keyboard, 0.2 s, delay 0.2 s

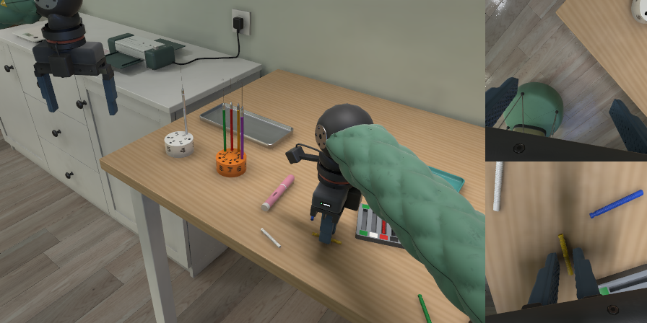R 154 518 532, -1 100 0, 45 1 89, 18. L -310 348 701, 0 100 0, 99 0 -10, 110. Camera 1338, 0 56 83, 100 0 0

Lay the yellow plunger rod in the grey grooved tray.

-
